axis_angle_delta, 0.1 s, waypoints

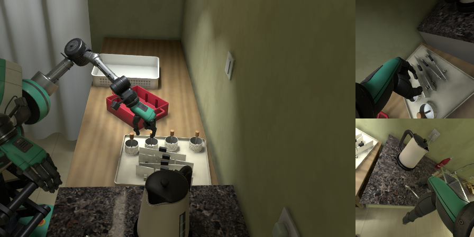R 501 -238 310, 0 0 -100, 100 0 0, 96, tips 15 -12 123, 21 106 124, 4 106 125, -13 107 122, -28 104 102. L 635 221 171, 1 1 -100, -100 -6 -1, 27, tips 15 -18 124, 15 -76 125, 6 -44 75, -10 -40 66, -21 -39 60. Base. Camera 990 -744 960, -19 80 -56, 96 28 8

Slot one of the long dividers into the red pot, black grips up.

right position: -0.1 0.0 0.0; rotation: 0.58 -0.77 0.26 0.3
left position: -0.1 0.1 0.1; gripper: 2.7; thumb: 0.0 0.0 0.0; index: 0.1 0.1 0.0; middle: 0.1 0.0 0.0; ring: 0.0 0.1 0.0; little: 0.0 0.0 0.0
base: 8.3 -4.8 0.0
